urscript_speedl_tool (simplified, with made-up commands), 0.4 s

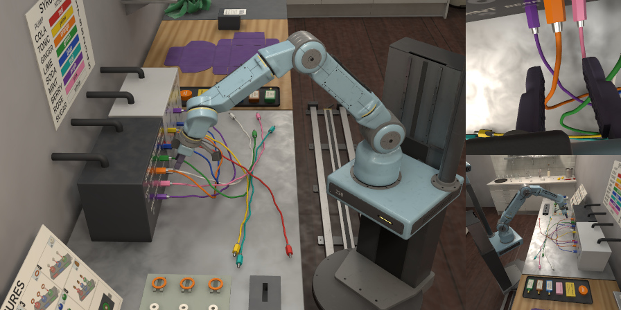R -193 956 1297, -42 91 0, 0 0 100, 31. Base. Camera 1128, -2 58 81, 100 3 0

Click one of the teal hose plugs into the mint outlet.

speedl(in_tool([-0.114, -0.092, -0.022, 0.30, 0.01, -0.64]), a=5)
rq_move(145)
set_base([0.000, 0.000, 0.000])
